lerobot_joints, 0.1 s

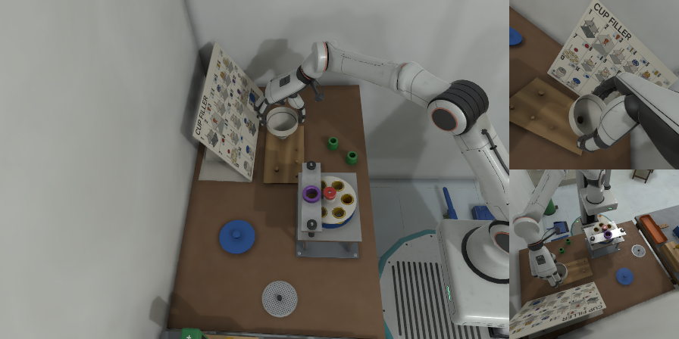R joints 44 43 65 19 58 -78, 679 -442 110, 0 1 -100, 100 1 0, 108, tips 22 1 176, 34 131 178, 9 131 178, -14 57 94, -30 55 85. Torso joints 376. Base. Camera 596 445 1173, 13 -53 -84, -99 -8 -10
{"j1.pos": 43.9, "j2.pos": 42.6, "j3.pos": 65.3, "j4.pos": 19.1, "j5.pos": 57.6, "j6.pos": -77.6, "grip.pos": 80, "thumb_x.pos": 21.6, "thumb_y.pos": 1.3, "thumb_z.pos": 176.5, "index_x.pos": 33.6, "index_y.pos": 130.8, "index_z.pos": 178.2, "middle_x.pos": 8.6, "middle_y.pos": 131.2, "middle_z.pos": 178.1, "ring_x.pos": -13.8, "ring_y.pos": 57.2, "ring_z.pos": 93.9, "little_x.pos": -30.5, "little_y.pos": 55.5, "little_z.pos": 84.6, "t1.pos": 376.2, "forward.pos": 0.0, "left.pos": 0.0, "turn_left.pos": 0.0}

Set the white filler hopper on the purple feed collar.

{"j1.pos": 43.9, "j2.pos": 42.6, "j3.pos": 65.3, "j4.pos": 19.1, "j5.pos": 57.6, "j6.pos": -77.6, "grip.pos": 67, "thumb_x.pos": 21.7, "thumb_y.pos": 14.7, "thumb_z.pos": 177.5, "index_x.pos": 33.1, "index_y.pos": 128.1, "index_z.pos": 179.2, "middle_x.pos": 8.6, "middle_y.pos": 125.6, "middle_z.pos": 178.1, "ring_x.pos": -13.8, "ring_y.pos": 57.2, "ring_z.pos": 90.4, "little_x.pos": -29.5, "little_y.pos": 56.0, "little_z.pos": 81.6, "t1.pos": 376.3, "forward.pos": -0.1, "left.pos": 0.0, "turn_left.pos": 0.0}
